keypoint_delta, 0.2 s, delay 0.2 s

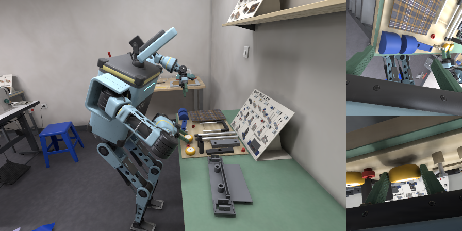R 45 585 968, 76 65 2, -1 -2 100, 59. L 75 446 1460, 6 81 -58, 9 -58 -81, 110. Base. Camera 1403, -3 40 91, 100 7 0

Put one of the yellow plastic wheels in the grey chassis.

R513444457443549514480522486 L500500500 B500500500
